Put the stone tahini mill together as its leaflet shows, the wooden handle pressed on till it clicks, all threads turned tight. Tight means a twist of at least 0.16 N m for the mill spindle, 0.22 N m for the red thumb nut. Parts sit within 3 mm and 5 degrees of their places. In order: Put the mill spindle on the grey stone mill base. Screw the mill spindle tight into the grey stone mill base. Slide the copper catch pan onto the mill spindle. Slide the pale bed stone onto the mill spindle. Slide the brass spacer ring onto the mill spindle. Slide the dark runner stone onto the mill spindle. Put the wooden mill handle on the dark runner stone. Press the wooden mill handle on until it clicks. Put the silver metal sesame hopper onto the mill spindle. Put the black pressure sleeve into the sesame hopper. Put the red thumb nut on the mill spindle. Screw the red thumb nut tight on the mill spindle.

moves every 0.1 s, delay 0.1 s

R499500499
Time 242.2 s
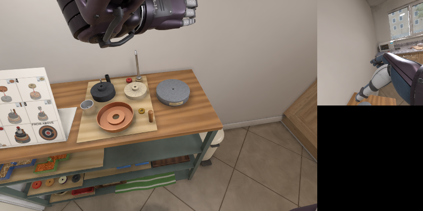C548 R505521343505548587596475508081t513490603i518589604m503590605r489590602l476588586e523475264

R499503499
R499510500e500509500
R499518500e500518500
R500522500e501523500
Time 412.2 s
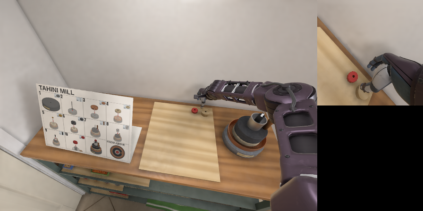C548 R556639384500600500499500600045t512511605i520567606m505568606r492534555l482533550e577559307

hold
hold
R498505498
R498512498
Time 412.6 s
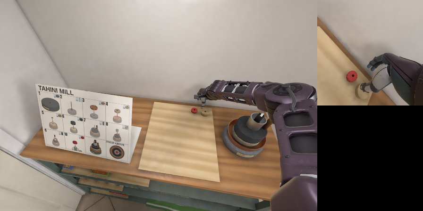C548 R556639384500600500499500600045t512511605i520567606m505568606r492534555l482533550e576559307

R498514499
R498511499
R498506499
R498503498
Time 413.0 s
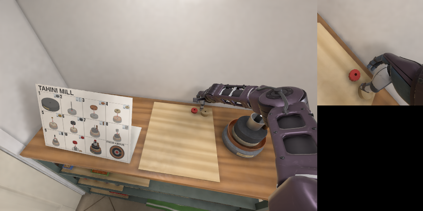C548 R556644384500600500499500600045t512511605i520567606m505568606r492534555l482533550e574563307

R499501499
hold
hold
hold
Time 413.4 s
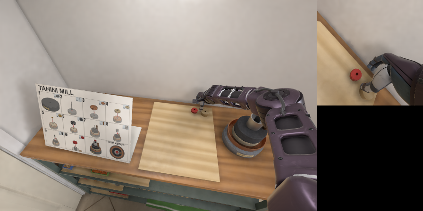C548 R555645384500600500499500600045t512511605i520567606m505568606r492534555l482533550e574563308

R492505498
R486512498
R486516498
R491516499
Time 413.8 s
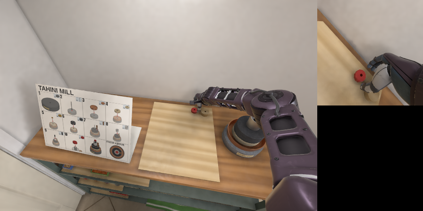C548 R552649384500600500498500600045t512511605i520567606m505568606r492534555l482533550e570567308

R496515499
R498513499
R499508498
hold
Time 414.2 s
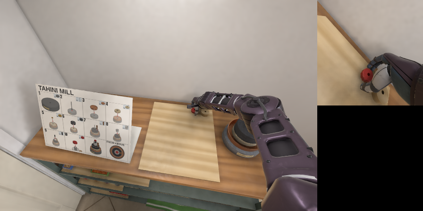C548 R551655384500600500499500600045t512511605i520567606m505568606r492534555l482533550e567571308

R499500499
Rt500506500i500494500m500494500
hold
Ri500494500
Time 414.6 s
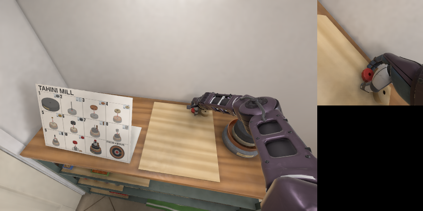C548 R551655384500600500499500600037t513514605i520563606m505564606r492534555l482533550e567571308

Rt500505500i500493500m500494500
Rt500504500i500493500m500494500
Rt500499500i500497500
Rt501505499i499497499m500499499
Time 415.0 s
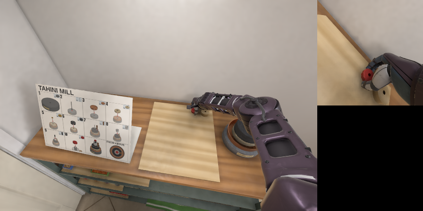C548 R551655384500600500499500600031t512515605i521559606m505559606r492534555l482533550e567571308

Rt501511498i499496498m500498498r500500498l500500498
Rt501516497i499494498m500497498
Rt501514497m500495498r500500497l501500498
Ri499492498m500494498l501500498
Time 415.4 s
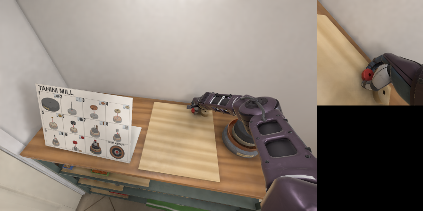C548 R551655384500600500499500600030t512517604i520559605m505560605r492534554l482533549e567571308

Rr500500498
Rr500500498l500500498
hold
R498492497500498500500i499493499r500500498l500500498
R496482495500496500500
R491471491500493500500r500500498l500501498e520473498
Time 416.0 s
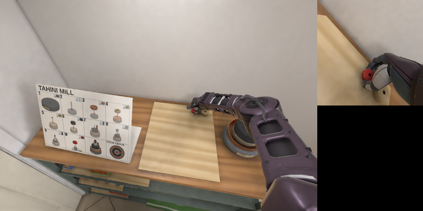C548 R550653383500600500497500600030t512517604i520559606m505559605r492533550l482533545e569569308

R485462485500487500500e524465497
R481458480500483500500
R479457478500481500500r499501499l500501499
R478457478499480500500e523474489
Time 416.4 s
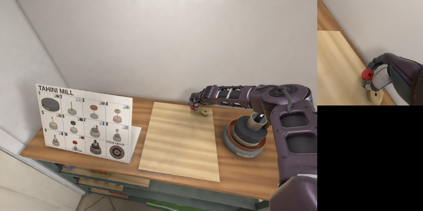C548 R545638378500600501478499598030t512517604i520559606m505559605r492533549l482534544e579555306

R478458478499480500500e519477490
R478457478499480500500e515475492
R478456478500480500500r500501499l500500499
R477456478500480500500
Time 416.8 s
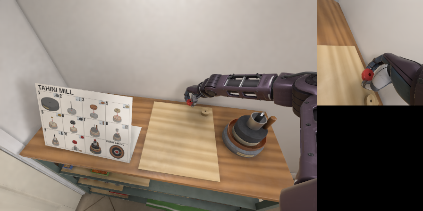C548 R536621369501600501452500588030t512517604i520559606m505559605r491534548l482535543e586545302

R478458478499481500500
R478457479499481500500
R479457479499481500500e504481494
R481463481499483500500
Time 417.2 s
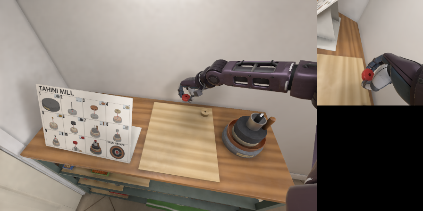C548 R528604361501600501431500572030t512517604i520559606m505559605r491535547l482535543e589538300

R485470485499486501500
R490480490500490501500
R495491495
hold
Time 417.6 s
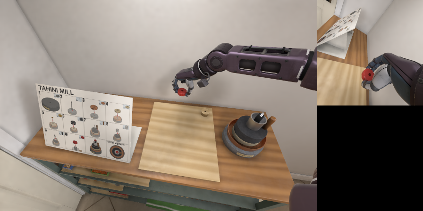C548 R523593356500600501419499559030t512517604i520559606m505559605r491535547l482535543e589535299

hold
B500499499
B499493494
R499499499 B497482483
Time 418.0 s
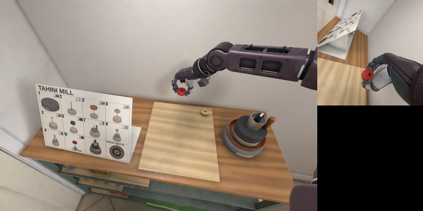C548 R523593356500600500419500559030t512517604i520559606m505559605r491535547l482535543e590535298

B495470471
R505499498 B493459461
B491451454
B490449452
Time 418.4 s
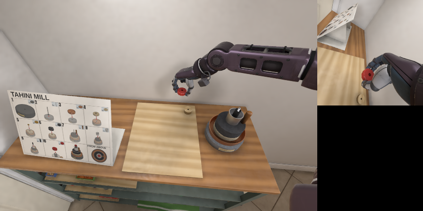C548 R523593356500600500419500559030t512517604i520559606m505559605r491535547l482535543e590535298

B490448451
B491453456
B493460462
B495470471
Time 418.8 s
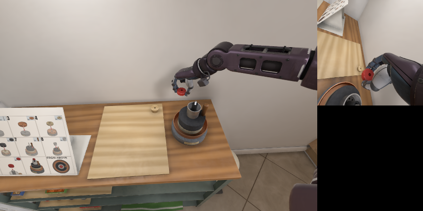C548 R522593356499600500419499559030t512517604i520559606m505559605r491535547l482535543e588535299

B497483484
R495499499500500499500
R495499499
hold
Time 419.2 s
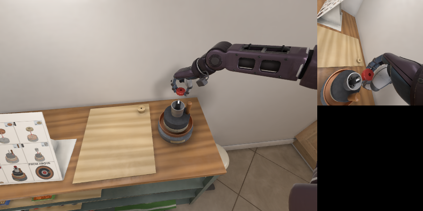C548 R522593356500600500419500559030t512517604i520559606m505559605r491535547l482535543e588534299

hold
hold
hold
hold
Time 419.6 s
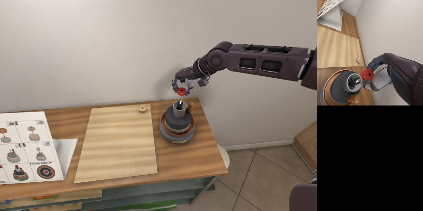C548 R523593356500600500419500559030t512517604i520559606m505559605r491535547l482535543e589535299

hold
hold
hold
R501506499
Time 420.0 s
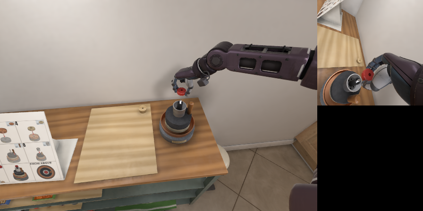C548 R523593356500600500419500559030t512517604i520559606m505559605r491535547l482535543e589535299

R502513499500501500500
R501515499
R501511499
R500507498
